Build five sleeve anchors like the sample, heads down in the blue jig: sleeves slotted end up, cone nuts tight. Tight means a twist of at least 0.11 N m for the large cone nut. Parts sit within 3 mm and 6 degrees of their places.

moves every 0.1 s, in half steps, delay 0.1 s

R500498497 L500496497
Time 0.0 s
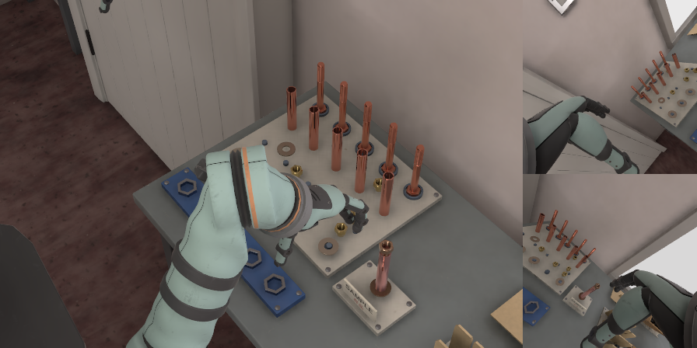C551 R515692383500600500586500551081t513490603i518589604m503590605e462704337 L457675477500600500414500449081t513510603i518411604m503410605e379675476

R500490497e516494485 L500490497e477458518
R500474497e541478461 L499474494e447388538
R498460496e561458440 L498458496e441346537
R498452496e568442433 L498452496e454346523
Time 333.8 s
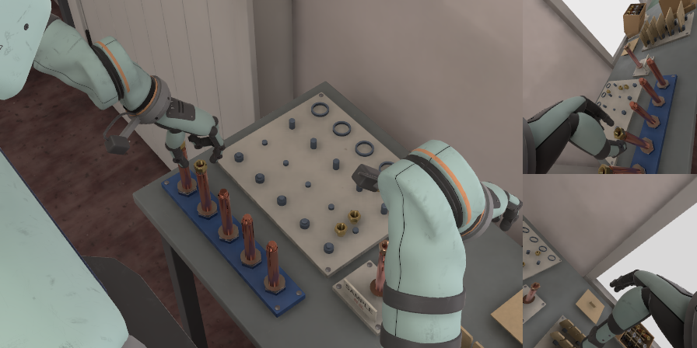C551 R554680373500600500580500560081t513490603i518589604m503590605e527686305 L476716435500600500402500482017t513481604i513440605m506464562e388644452

L502502499502452499500
L501506497
L500508496500496500500
L499508498
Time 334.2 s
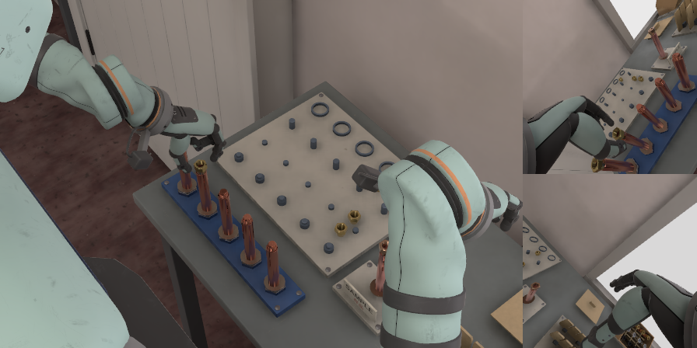C551 R554680373500600500580500560081t513490603i518589604m503590605e527686305 L476717435500600500411500455017t513481604i513440605m506464562e388652450

hold
hold
hold
L498498497500504500500t500495500i500504500
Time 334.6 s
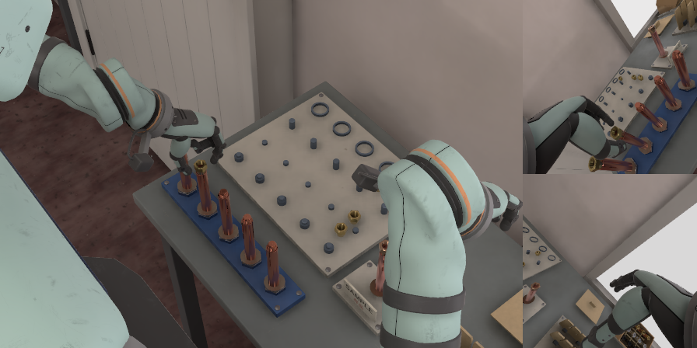C551 R554680373500600500580500560081t513490603i518589604m503590605e527686305 L476719435500600500411500455017t513481604i513440605m506464562e388653449

L499498498500508500500
L499498498500510500500i500504500
L499496498502510499500t500496500i500504500
L499496498502510499500t500496500i500504500
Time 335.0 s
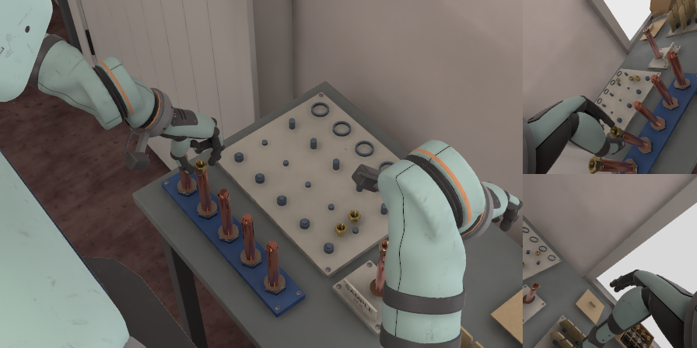C551 R554680373500600500580500560081t513490603i518589604m503590605e527686305 L476719435500600500408500460010t513477604i513444605m506464562e388652450

L498498497500510500500i500504500
Lt500496500i501505500
L501496497500506500500t500501500i500501500
L501496497500510500500t501490497i502510497
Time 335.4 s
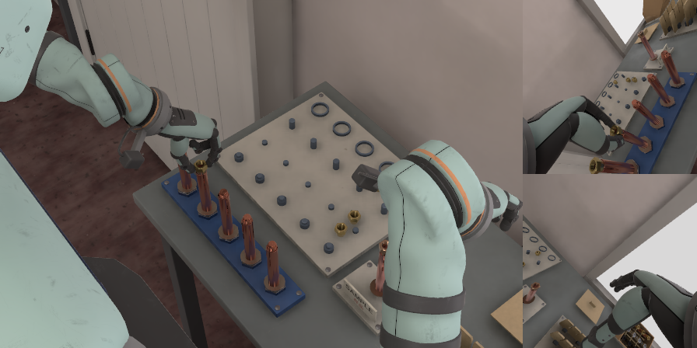C551 R554680373500600500580500560081t513490603i518589604m503590605e527686305 L476719435500600500406500466006t513474605i513447606m506464562e388650450

L499496498500512500500t502479492i503520492m500500498
L499496498500512500500t503471487i505526487m500500497
L501496497500512500500
L501496497500516500500i505527486m500500497
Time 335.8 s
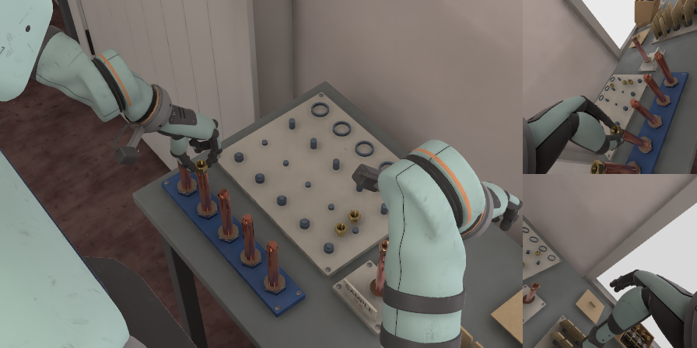C551 R554680373500600500580500560081t513490603i518589604m503590605e527686305 L476719435500600500403500474003t514472604i513449605m506464560e388648451

L499496498500520500500m500500497
L498496497500522500500
L500496496500520500500t500473487m500500497
L499498498500516500500
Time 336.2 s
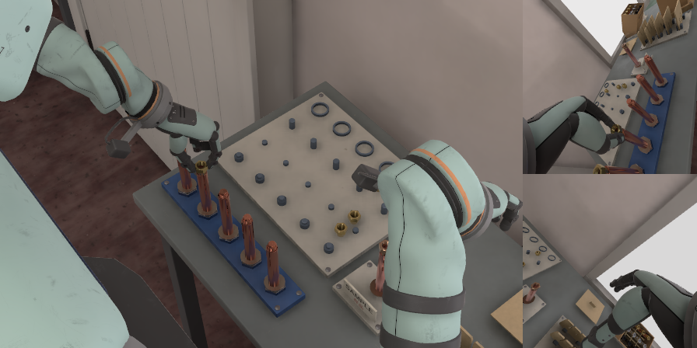C551 R554680373500600500580500560081t513490603i518589604m503590605e527686305 L476719435500600500401500489003t516472604i514449605m506463557e388644452

L499496498500514500500
L500496496500512500500m500500498
L501496497500508500500
hold
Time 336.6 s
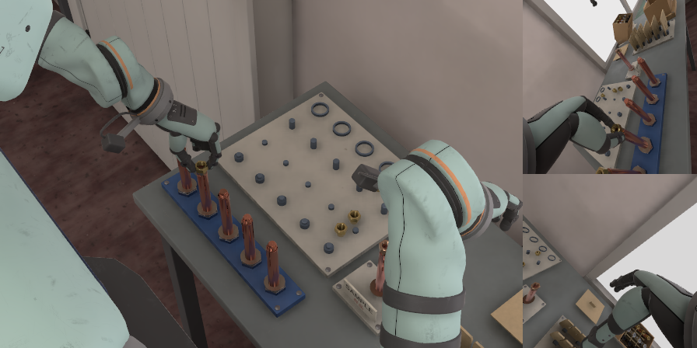C551 R554680373500600500580500560081t513490603i518589604m503590605e527686305 L476719435500600500400500498003t517472604i513449605m506463554e390642453

Lt497474488m500499499
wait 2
L500496496500504500500
L500496496500506500500t496474488i505527486
hold
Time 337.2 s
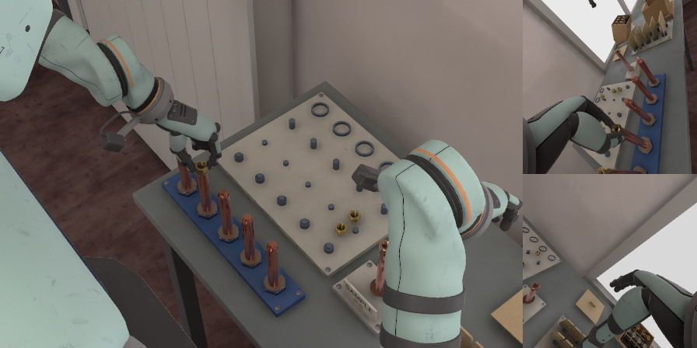C551 R554680373500600500580500560081t513490603i518589604m503590605e527686305 L476719435500600500400500500003t518472604i513449605m506462553e390641453

hold
L498496497500504500500
L498496497500506500500t495474488
hold
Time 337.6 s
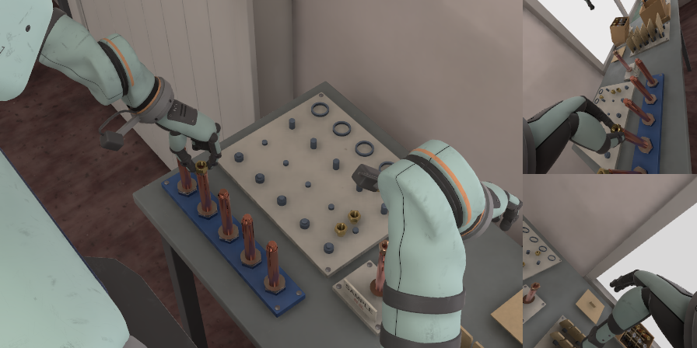C551 R554680373500600500580500560081t513490603i518589604m503590605e527686305 L476719435500600500400500502003t517472604i513449605m506462553e390640454

hold
L501496497501504502500
L501496497501506502500t494474488
hold
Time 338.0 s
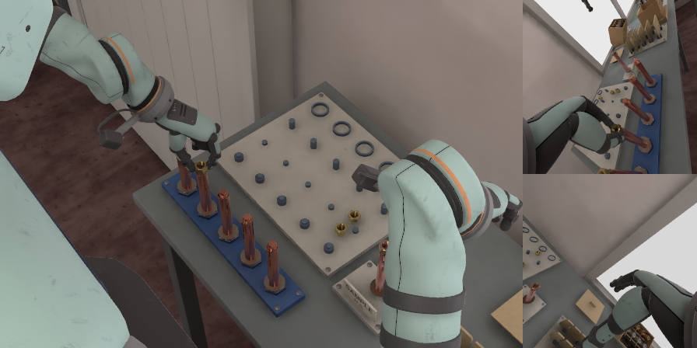C551 R554680373500600500580500560081t513490603i518589604m503590605e527686305 L476719435500600500400500504003t517472604i513449605m506462553e391640454

hold
L500496496500504500500
L500496496500506500500
Lt493474487i506528485
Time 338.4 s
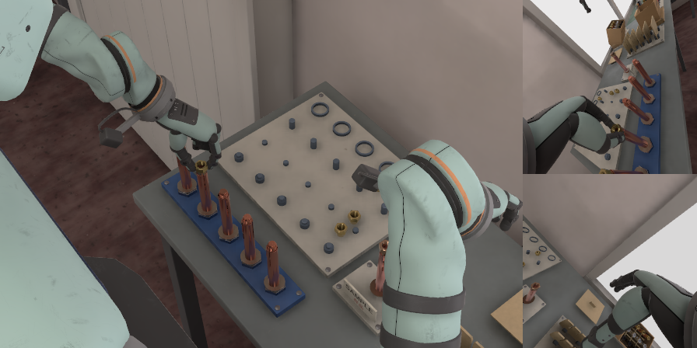C551 R554680373500600500580500560081t513490603i518589604m503590605e527686305 L476719435500600500400500506003t517472604i513449605m506462553e391639454

hold
hold
L498496497502504499500
L498496497502506499500t492474487i505528485
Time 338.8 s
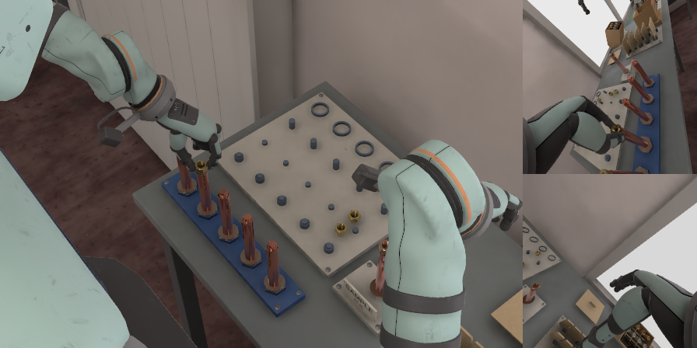C551 R554680373500600500580500560081t513490603i518589604m503590605e527686305 L476719435500600500400500508004t517472604i513449605m506462553e391639454

hold
hold
hold
L500496496500504500500
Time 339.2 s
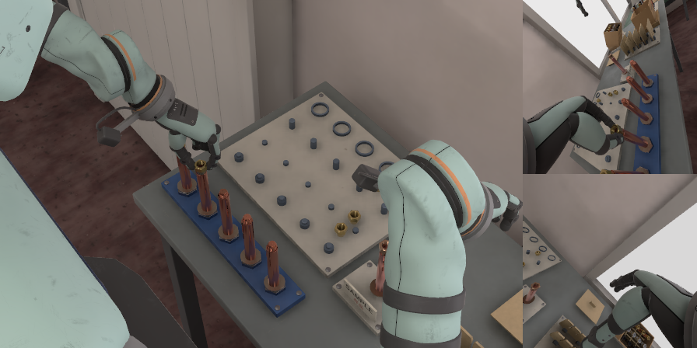C551 R554680373500600500580500560081t513490603i518589604m503590605e527686305 L476719435500600501400500510004t515472604i513449605m506462553e391639454

L500496496500506500500
hold
hold
L498496497500500500500t498480492i504522490
L499496498500498500500t498493498i501508498
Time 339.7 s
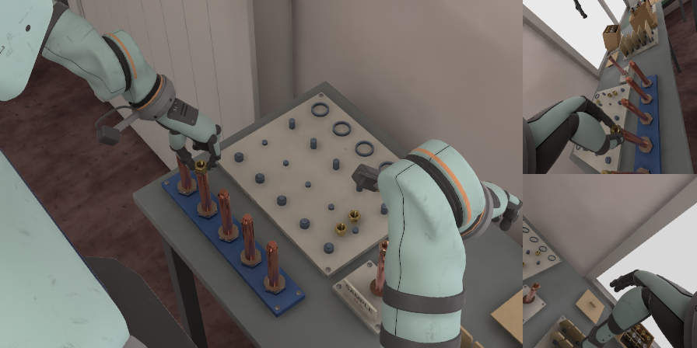C551 R554680373500600500580500560081t513490603i518589604m503590605e527686305 L476719435500600500401500512004t515472604i513449605m506462553e392638455

L501496497500496500500t500501500i501500500
L500496496500492500500t499501500i500499500
L500496496500492500500t499502500i500498500
L499494498500492500500t499502500i500498500
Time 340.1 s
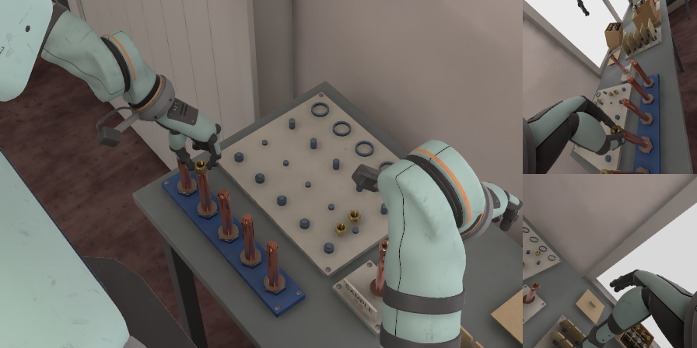C551 R554680373500600500580500560081t513490603i518589604m503590605e527686305 L476719435500600500400500507007t516474604i513447605m506462553e391639454

L499490498t499506500i500494500m500500501
L500486496t498506500i500494500m500501505
L500486496i500496500m500500505
L499488498m499500505
